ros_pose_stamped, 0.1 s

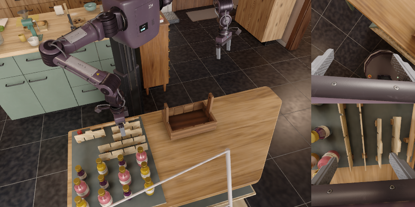R 326 -448 195, 0 0 -100, -82 58 0, 99. L 474 312 283, 17 0 -99, -3 -100 0, 110. Base. Camera 947 -859 1070, -48 52 -71, 77 64 -5
right_pose: {position: {x: 0.3265, y: -0.4483, z: 0.1949}, orientation: {x: 0.460, y: -0.888, z: -0.002, w: 0.001}}
right_gripper: {position: 0.0989}
left_pose: {position: {x: 0.4735, y: 0.3125, z: 0.2831}, orientation: {x: 0.996, y: -0.017, z: 0.085, w: 0.001}}
left_gripper: {position: 0.1100}
base: {forward: 0.0000, left: 0.0000, turn_left: 0.000}

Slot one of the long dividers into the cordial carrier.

right_pose: {position: {x: 0.3260, y: -0.4486, z: 0.1861}, orientation: {x: 0.460, y: -0.888, z: 0.002, w: 0.001}}
right_gripper: {position: 0.0662}
left_pose: {position: {x: 0.4734, y: 0.3127, z: 0.2830}, orientation: {x: 0.996, y: -0.017, z: 0.085, w: 0.001}}
base: {forward: 0.0000, left: 0.0001, turn_left: 0.000}
